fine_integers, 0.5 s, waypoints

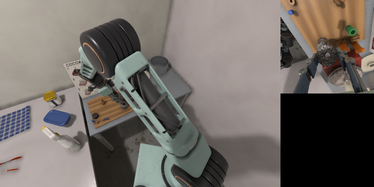R 389 377 136, 20 -28 -94, 84 54 1, 53. Base. Camera -8 147 768, 58 10 -81, 17 -99 0
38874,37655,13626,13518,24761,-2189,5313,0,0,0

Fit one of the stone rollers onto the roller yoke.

44729,34011,14337,10411,19892,-5280,4363,-1,-1,0
